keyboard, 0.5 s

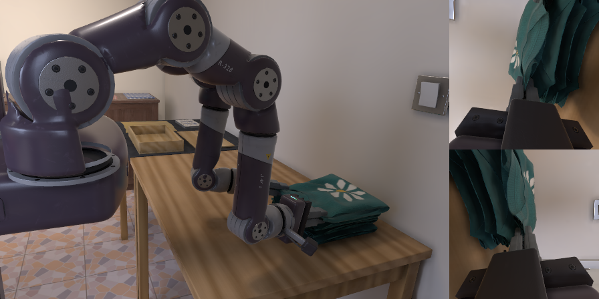R 240 359 720, 80 18 57, 17 -98 8, 7. L 177 356 860, 97 18 16, -17 98 -8, 8. Base. Camera 437, 1 28 96, 100 -5 0

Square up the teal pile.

R> r4 z12 L> r4 z11
